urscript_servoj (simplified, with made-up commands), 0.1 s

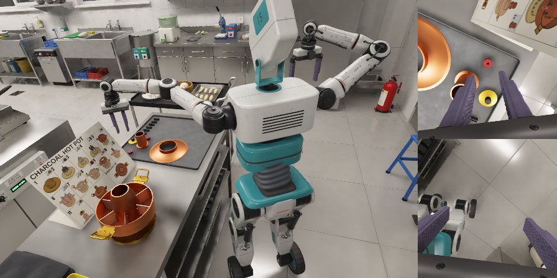R joints -16 115 54 118 -50 106 -131, 299 -309 329, 0 0 -100, 0 -100 0, 128. L joints 100 24 87 47 82 96 109, 432 662 174, 0 0 -100, -1 100 0, 40. Torso joints 378. Base. Camera -797 431 859, 81 -15 -57, -24 -97 -8
right: servoj([-0.2842, 2.0101, 0.9427, 2.0573, -0.8769, 1.8572, -2.2796])
right: rq_move(0)
left: servoj([1.7488, 0.4169, 1.5212, 0.8279, 1.4329, 1.6685, 1.8984])
left: rq_move(176)
set_torso([0.378])
set_base([0.000, 0.000, 0.0000])

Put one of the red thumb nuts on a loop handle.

left: servoj([1.7295, 0.4149, 1.5381, 0.8310, 1.4466, 1.6448, 1.9011])
set_base([0.000, 0.000, 0.0001])
